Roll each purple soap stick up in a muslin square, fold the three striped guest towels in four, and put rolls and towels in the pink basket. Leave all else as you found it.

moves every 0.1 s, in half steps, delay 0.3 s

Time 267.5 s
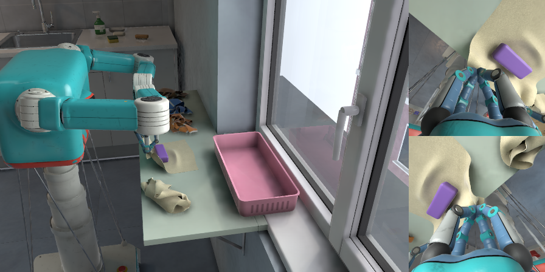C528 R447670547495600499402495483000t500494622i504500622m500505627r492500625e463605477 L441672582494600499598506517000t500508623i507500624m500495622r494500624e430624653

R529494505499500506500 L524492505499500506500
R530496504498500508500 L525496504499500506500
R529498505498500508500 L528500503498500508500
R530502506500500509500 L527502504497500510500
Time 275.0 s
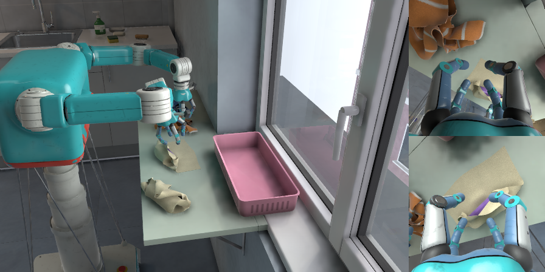C528 R468671565526596513415529456060t500463623i536500623m500537623r464500623e463603488 L475665610500600500599500517042t500528623i528500623m500473623r472500623e426614663

R491522496504498497500 L496496504
R496522498 L496498503
R498516499
R497510501
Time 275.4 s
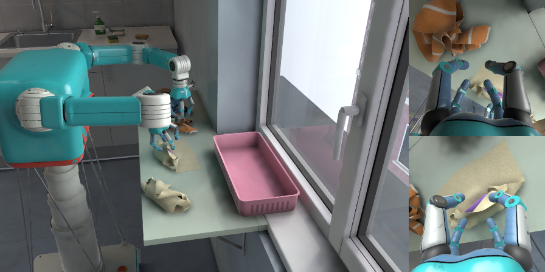C528 R464675563533593519419538454060t500463623i536500623m500537623r464500623e464606485 L474665613500600500599500517042t500528623i528500623m500473623r472500623e424614665

R498504499
hold
hold
hold
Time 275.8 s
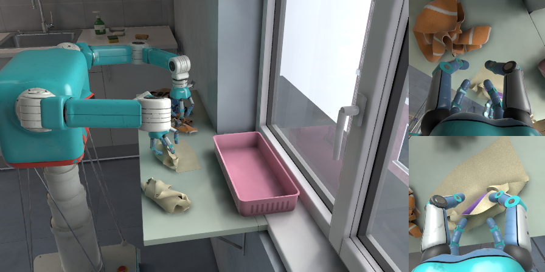C528 R463679563532593519419537454060t500463623i536500623m500537623r464500623e464608486 L474665613500600500599500517042t500528623i528500623m500473623r472500623e424614665

R503496504
R508496506497500501500
R513498509
R515498510499500502500
R517496511498500504500
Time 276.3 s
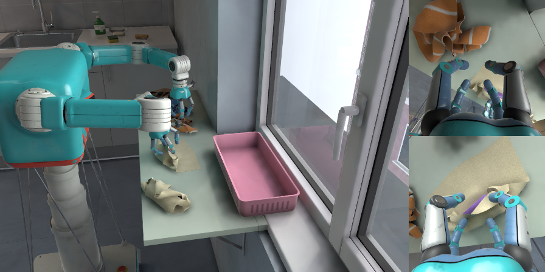C528 R464679563532593518419537454060t500463623i536500623m500537623r464500623e463608486 L474665613500600500599500517042t500528623i528500623m500473623r472500623e424614665

R517496511498500504500
R517498511497500505500
R517500511496500507500
R517500511496500507500
